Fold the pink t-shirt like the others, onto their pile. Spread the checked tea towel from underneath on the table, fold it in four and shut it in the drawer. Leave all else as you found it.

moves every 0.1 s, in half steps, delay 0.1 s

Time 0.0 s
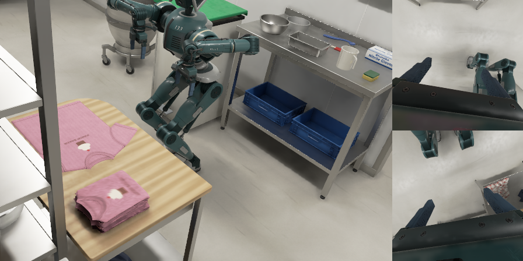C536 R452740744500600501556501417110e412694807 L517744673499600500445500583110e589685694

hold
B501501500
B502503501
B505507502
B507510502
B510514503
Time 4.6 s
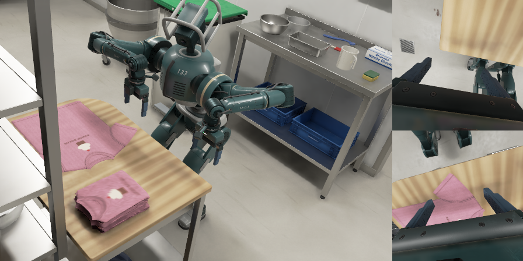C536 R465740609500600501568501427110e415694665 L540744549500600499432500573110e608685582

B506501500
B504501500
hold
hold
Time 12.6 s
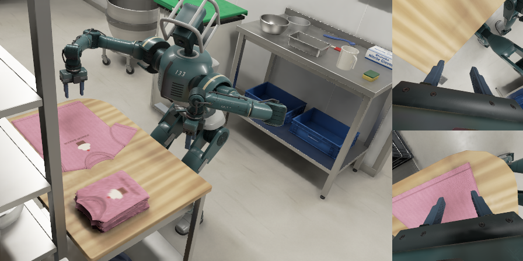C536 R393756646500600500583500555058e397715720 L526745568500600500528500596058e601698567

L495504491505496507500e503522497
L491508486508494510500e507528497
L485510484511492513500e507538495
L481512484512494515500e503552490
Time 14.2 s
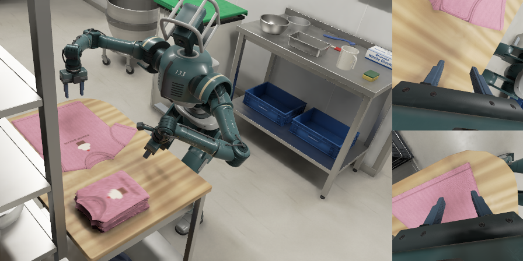C536 R393756646500600500583500555058e397715720 L481759568476589539546475585058e565737549

L410504540485526495500e389472484
L420500538481526494500e392458491
R500500500 L427500534478524493500e403454498
L436500528476522492500e408448505
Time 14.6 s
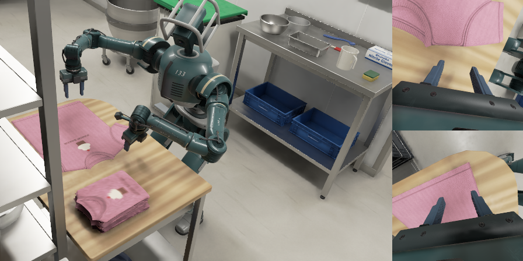C536 R393756646500600500583500555058e397715720 L464760576488594531561482577058e542730547

L446498520474518493500e416442510
Re501498504 L454496515474516493500e431444515
Re501492502 L463494510474512493500e442448517
L470494505474510495500e453450518
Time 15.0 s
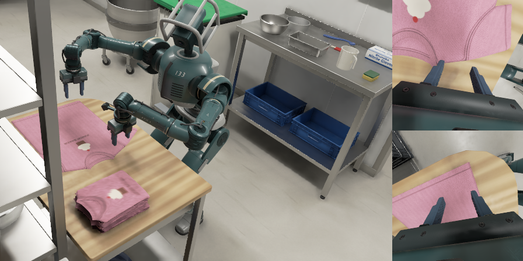C536 R393755646500600500583500555058e397715720 L453759580497599513569493572058e526718550

L477496500479508495500e463460516
L480494499484506497500e473472512
L487494499489504498500e482480509
Le491488505
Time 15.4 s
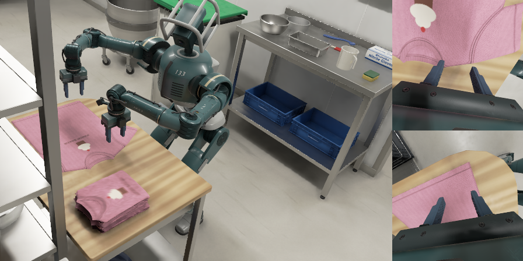C536 R393756646500600500583500555058e397714720 L449758580500600501572500569058e520711553

hold
hold
hold
hold
R491502504500494500497 L500502500500500500497
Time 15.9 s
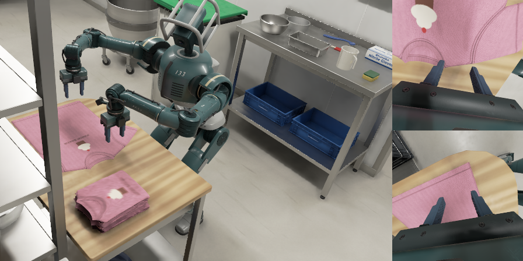C536 R393756646500600500583500555058e397715720 L449758580500600500572500569058e520711553

R481508505500488500500 L497504499
R469516509500482500500 L497512499
R462526512499480503500 L497520499
R459538511499482503500 L498530501
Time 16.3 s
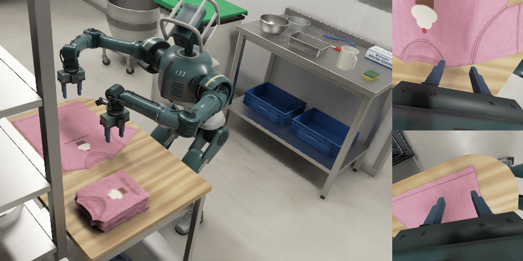C536 R388758647500600500577500563058e397716721 L449760579500600500572500569055e519712553

R463544510500488500500 L496534500
R476542505 L496536500
R487532500 L498530501
R496518500 L498516501
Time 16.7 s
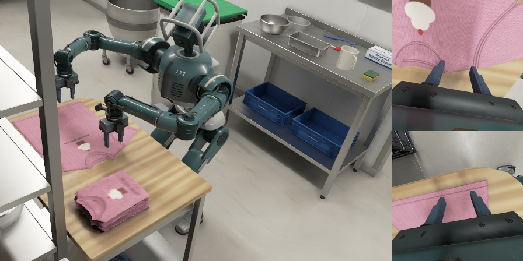C536 R382767649500600500573500569055e397719722 L448767579500600500572500569055e519715553

hold
L500500500
hold
hold
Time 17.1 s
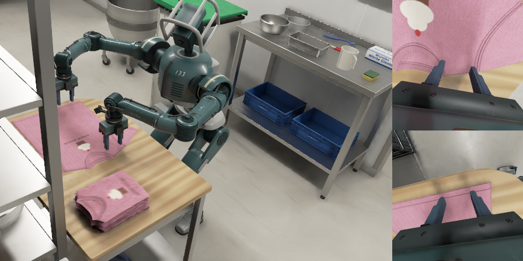C536 R381768649500600500573500569055e397720722 L448768579500600500572500569055e519716553

R502502499 L500502500
R506508498 L500506500
R509514496 L501512497
R509518495 L501516497
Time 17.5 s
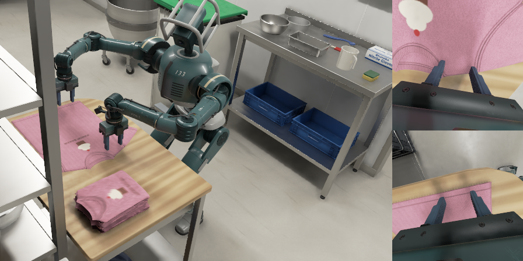C536 R382770648500600500573500569055e397720722 L448769579500600500572500569055e519716553

R507520495 L502518499
R504522499 L502518499
R502518499 L502516499
R500512500 L500512500
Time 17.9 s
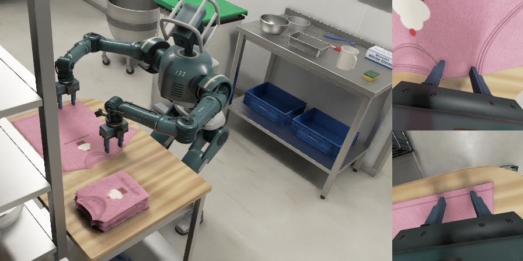C536 R383773648500600500573500569055e397722722 L448772579500600500572500569055e519718553

L500512500
R500508500
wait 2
R500508500500498500493 L500512500501500497493
hold
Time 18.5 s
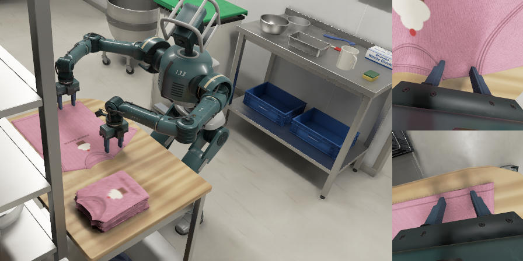C536 R383774648500600500572500569051e397722722 L448772579500600500572501569054e519718553

hold
L502512499
R497508499500502500494 L502512499502500499494
L502510499
